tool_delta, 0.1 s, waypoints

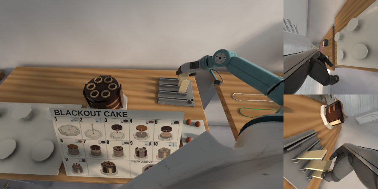R 227 517 538, 6 86 50, -99 0 12, 30, tips 15 15 124, 15 78 125, 7 44 74. L -576 433 96, -34 87 -36, 72 -1 -70, 21, tips 15 -22 124, 16 -72 126, 6 -43 74. Base. Head -31 52. Camera 1485, 0 79 61, 100 0 0

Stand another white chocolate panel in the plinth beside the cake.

R500500500500500499491t500506500i500496500m500500499 L500500499499501500501t500500500i500500500m500499500 B500500500 E503500
